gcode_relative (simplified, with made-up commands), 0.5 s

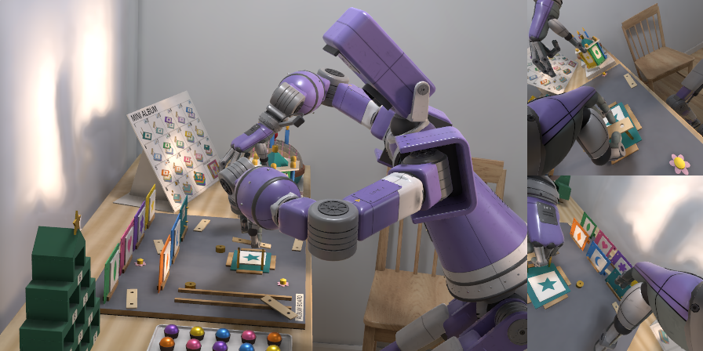R 480 -104 172, 0 0 -100, 91 42 0, 96, tips 15 -12 123, 23 106 124, 6 106 125, -10 40 66. L 435 110 75, -13 0 -99, 2 100 0, 9, tips 17 -30 107, 18 -62 108, 6 -45 63, -10 -43 57. Base. Camera 365 1854 763, 4 -96 -28, -100 -5 6

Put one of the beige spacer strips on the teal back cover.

T2 G91 G1 X0.8 Y-0.2 Z-6.9 A0.3 B5.9 C-1.0 S0.0
